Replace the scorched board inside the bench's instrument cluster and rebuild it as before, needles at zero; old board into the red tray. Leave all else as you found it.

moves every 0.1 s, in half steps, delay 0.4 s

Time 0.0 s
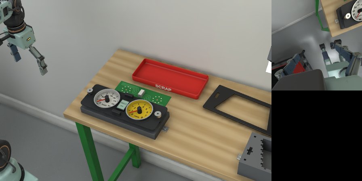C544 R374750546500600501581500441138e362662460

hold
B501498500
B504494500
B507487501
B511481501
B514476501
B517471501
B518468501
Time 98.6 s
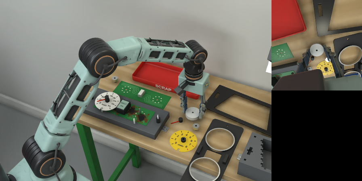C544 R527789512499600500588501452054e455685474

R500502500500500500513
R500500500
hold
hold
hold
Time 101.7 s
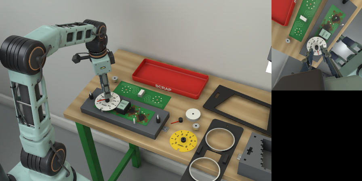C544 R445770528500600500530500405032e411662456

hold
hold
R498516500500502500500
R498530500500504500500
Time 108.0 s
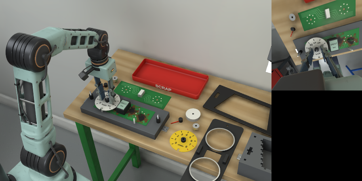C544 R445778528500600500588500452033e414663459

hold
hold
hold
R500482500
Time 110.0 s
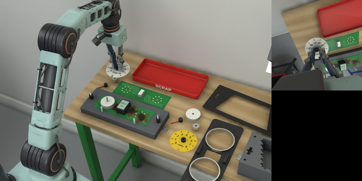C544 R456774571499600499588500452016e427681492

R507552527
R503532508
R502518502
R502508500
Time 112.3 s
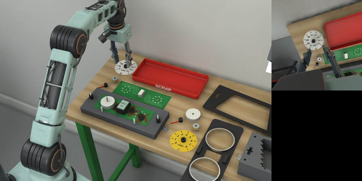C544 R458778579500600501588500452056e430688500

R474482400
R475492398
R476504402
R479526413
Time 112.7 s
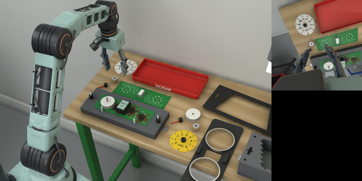C544 R452771558500600501588500452069e423673482

R481544427
R487552456
R496548483
R500532498
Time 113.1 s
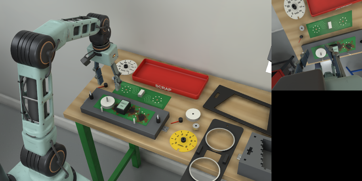C544 R447771536501600501588500452069e416665463

R500514500
R500504500
hold
hold
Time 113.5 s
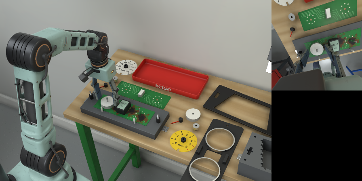C544 R445781528500600500588500452069e414663459

R500498500500500500477
hold
R500500500
hold
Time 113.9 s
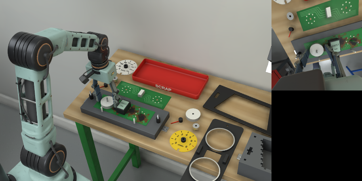C544 R445782528500600500588500452069e414664461

hold
hold
hold
hold
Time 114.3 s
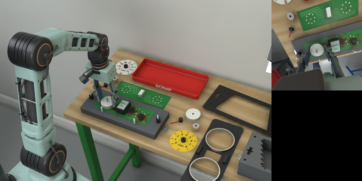C544 R445782528500600500588500452055e414664460

R500484500
R500466500
R500452500
R500448502500498500500
R499454510500492500500
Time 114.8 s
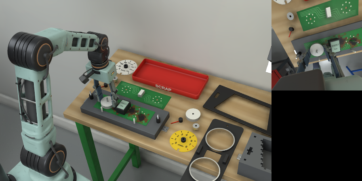C544 R445782527500600500588500452054e414664460

R495470520498484502500
R493486541498476502500
R488498561500468500500
R487506573500464500500
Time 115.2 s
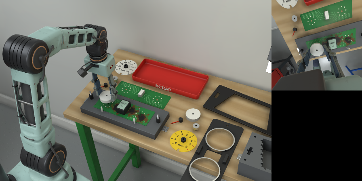C544 R445771528500600501588500453054e412663456

R484512579502466500500
R483520583502466500500
R483526583502466498500
R486532581502466498500
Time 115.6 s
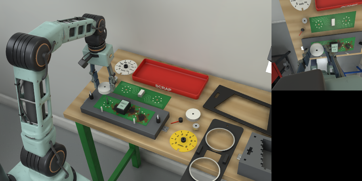C544 R443769536500600499595500468054e414664461

R484538581502466500500
R487548573502466500500
R488556565502468500500
R492554543502474500500
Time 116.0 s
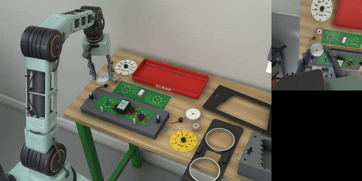C544 R440773554500600499600500494054e419669476

R495548522502484500500
R499532506502492500500
R500518500
R502506500
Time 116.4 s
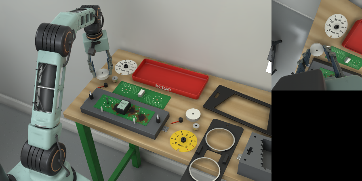C544 R436784571500600499597500523054e424680493

R500506500
hold
hold
R500504498500500500513
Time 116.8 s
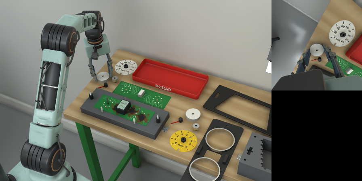C544 R436790573500600500596500528054e425682495

R500502498
hold
R500496500
hold
hold
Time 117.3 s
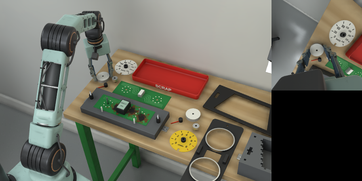C544 R436791573500600500596500528060e425682495

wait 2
R500482498500502500500
R503462494500506500482
R513448473500516500500
R525444447500528500500
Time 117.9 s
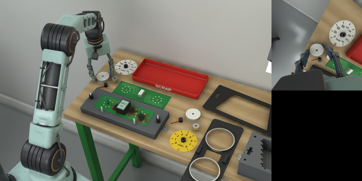C544 R436790573500600500596500528068e425682495

R533448428500532500500
R537458416500532500500
R542468411498532500500
R542472411498532500500
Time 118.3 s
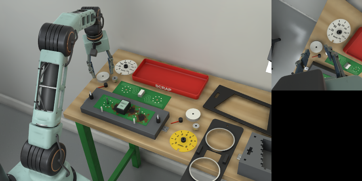C544 R438782569500600500598500520053e423676487

R542478409498532502500
R542484407500534502500
R542494409498534500500
R540502410498534500500
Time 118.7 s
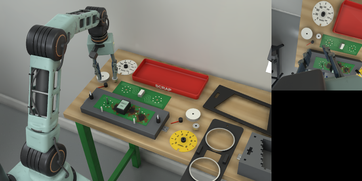C544 R446773550500600501600500495049e420668471

R536516422498532500500
R528530439498530500500
R516542466498520500500
R506544487
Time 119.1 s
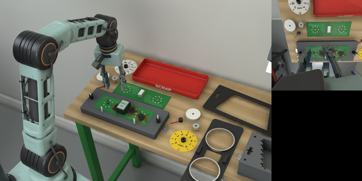C544 R455770530500600501595500470050e416664459

R500530498498502500500
R500514502
hold
hold
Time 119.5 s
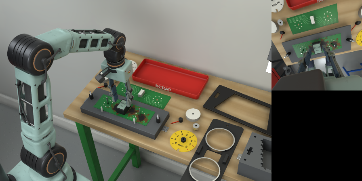C544 R460776519500600501588500453050e416663457

R500498500500500500477
R500500500
hold
hold
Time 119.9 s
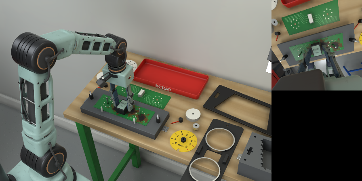C544 R461780519500600500588500452050e417664459

hold
hold
hold
hold
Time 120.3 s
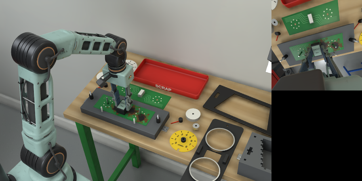C544 R461780519500600500588500452035e417664459

R500482500
R502462500
R514456500
R532464502500500500500
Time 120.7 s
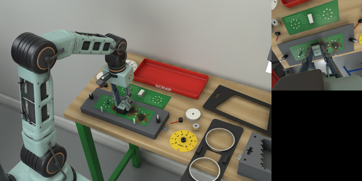C544 R461780519500600500588500452035e417664459

R563476508
R590488509
R603502511
R605510511
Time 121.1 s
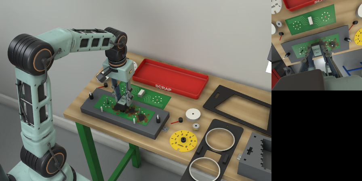C544 R463773519500600500588500452035e416663456

R603518511
R604526509
R598540508
R586552509
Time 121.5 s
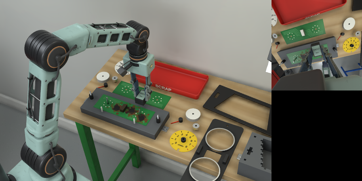C544 R485771522499600500588501452035e428668465

R554558507
R526556503
R506538503
R500520502
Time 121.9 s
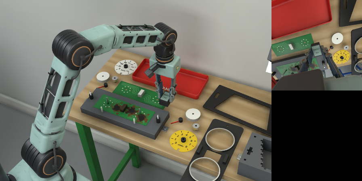C544 R504778523499600499588501452035e439674472

hold
R498504500
hold
hold
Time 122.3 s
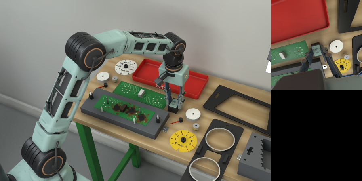C544 R510788524500600500588500452035e447680477

R498504500500500500513
R498502500
hold
R500500500
R500498500
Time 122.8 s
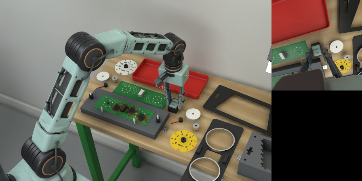C544 R510788524500600500588500452035e447680477

hold
hold
hold
R500480500
R496460499500500500484
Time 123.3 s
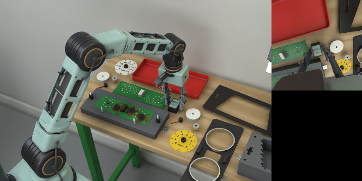C544 R510788524500600500588500452048e447680477

R474448497
R448446495
R426450493
R412460491
R405472490
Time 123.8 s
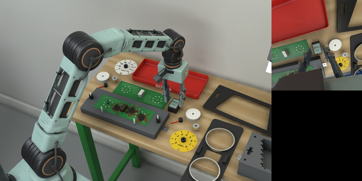C544 R509783524500600500588500452045e445679475

R401480489
R403492490
R402504492
R408524492
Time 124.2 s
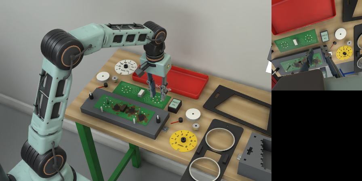C544 R492773522500600500588500452032e433670469

R422542492
R450550494
R476544499
R492528501
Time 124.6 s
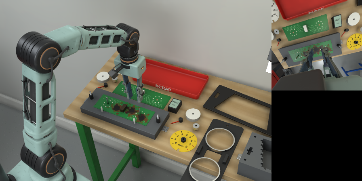C544 R470772520501600500588499452032e420664460

R498512500
R500504498
hold
hold
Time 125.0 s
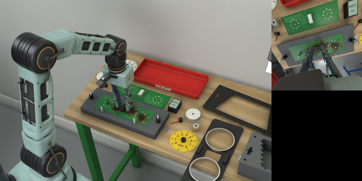C544 R461782519500600500588500452032e417664459

R500498500500500500475
R500500500
hold
hold
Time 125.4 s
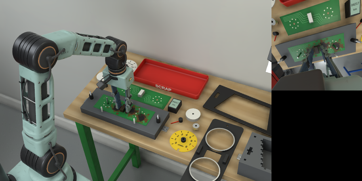C544 R461783519500600500588500452032e418664459

hold
hold
hold
hold
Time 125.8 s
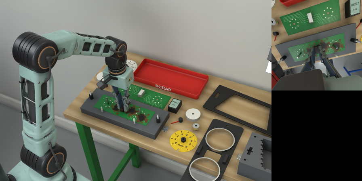C544 R461783519500600500588500452015e418664459

R500482500
R500462500
R500446500
R504444502
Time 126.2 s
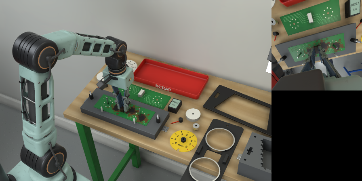C544 R461783519500600500588500452015e418664459

R514454514
R529468528
R550482549
R568492565
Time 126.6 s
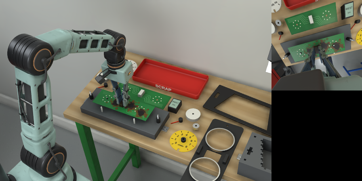C544 R461774519500600500588500452015e416663456

R577502572
R579506573
R577508572502498498500
R575512572
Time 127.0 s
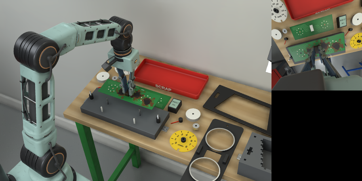C544 R469767527500600500588500452015e419664460

R575518572
R575522572
R574526570
R568534565
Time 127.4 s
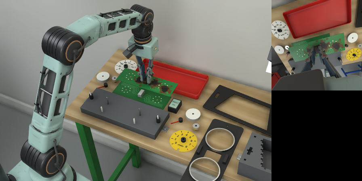C544 R486769543499600499588501453015e432673476

R550538549
R531536528
R514522514
R503510504500498498500
